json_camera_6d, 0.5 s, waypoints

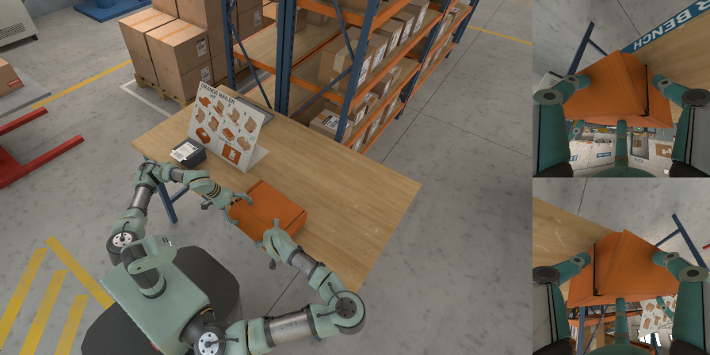R 26 234 1228, -7 8 99, -79 -62 -1, 97, tips 0 -56 146, 49 28 147, -50 27 147. L -114 133 1308, 55 51 66, -57 -34 75, 96, tips 0 56 147, 49 -29 147, -49 -27 147. Base. Camera 1952, 1 -64 -76
{"right": {"position": [0.026, 0.234, 1.228], "rotation": [-0.612, 0.784, -0.105, -0.788, -0.616, -0.007], "gripper": 0.097, "thumb": [0.000, -0.056, 0.146], "index": [0.049, 0.028, 0.147], "middle": [-0.050, 0.027, 0.147]}, "left": {"position": [-0.114, 0.133, 1.308], "rotation": [-0.604, 0.789, -0.109, -0.574, -0.336, 0.747], "gripper": 0.096, "thumb": [0.000, 0.056, 0.147], "index": [0.049, -0.029, 0.147], "middle": [-0.049, -0.027, 0.147]}, "base": [0.000, 0.000, 0.000]}

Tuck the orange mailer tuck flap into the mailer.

{"right": {"position": [0.039, 0.220, 1.203], "rotation": [-0.613, 0.782, -0.108, -0.787, -0.617, 0.002], "gripper": 0.090, "thumb": [0.000, -0.053, 0.147], "index": [0.047, 0.027, 0.147], "middle": [-0.048, 0.027, 0.147]}, "left": {"position": [-0.115, 0.133, 1.310], "rotation": [-0.605, 0.789, -0.106, -0.575, -0.341, 0.743], "gripper": 0.095, "thumb": [0.000, 0.055, 0.147], "index": [0.048, -0.024, 0.147], "middle": [-0.048, -0.028, 0.147]}, "base": [0.000, 0.000, 0.000]}
